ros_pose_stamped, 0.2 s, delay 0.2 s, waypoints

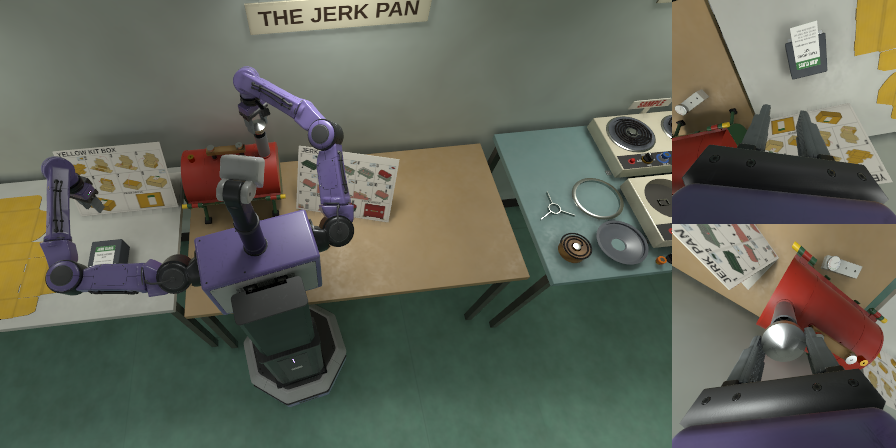R 590 -104 446, 0 0 -100, -55 84 0, 56. L 455 516 382, 0 0 -100, 57 82 0, 38. Base. Camera -503 -68 1591, 46 -14 -88, -30 -95 0
right_pose: {position: {x: 0.5901, y: -0.1037, z: 0.4463}, orientation: {x: -0.285, y: 0.958, z: -0.002, w: 0.000}}
right_gripper: {position: 0.0563}
left_pose: {position: {x: 0.4548, y: 0.5156, z: 0.3823}, orientation: {x: 0.298, y: 0.955, z: 0.000, w: 0.000}}
left_gripper: {position: 0.0381}
base: {forward: 0.0000, left: 0.0000, turn_left: 0.000}

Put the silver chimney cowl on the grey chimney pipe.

right_pose: {position: {x: 0.5907, y: -0.1038, z: 0.4253}, orientation: {x: -0.287, y: 0.958, z: -0.001, w: -0.001}}
right_gripper: {position: 0.0463}
left_pose: {position: {x: 0.4547, y: 0.5156, z: 0.3824}, orientation: {x: 0.298, y: 0.955, z: 0.000, w: 0.000}}
base: {forward: -0.0001, left: 0.0000, turn_left: 0.001}
